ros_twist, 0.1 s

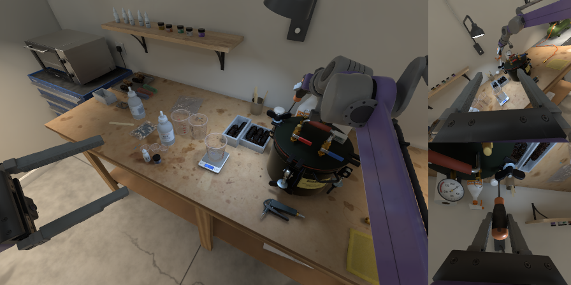R 471 -468 378, 74 -36 -57, 52 84 14, 33. L 241 78 471, 36 -93 -10, -87 -29 -40, 80. Camera 35 -24 695, 66 -21 -72, -30 -95 0

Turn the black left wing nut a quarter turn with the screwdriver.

right_twist: {linear: {x: -0.040, y: 0.020, z: -0.001}, angular: {x: 0.00, y: 0.00, z: 0.00}}
right_gripper: {position: 0.000}
left_twist: {linear: {x: 0.000, y: 0.000, z: 0.000}, angular: {x: 0.00, y: 0.00, z: 0.00}}
left_gripper: {position: 0.080}
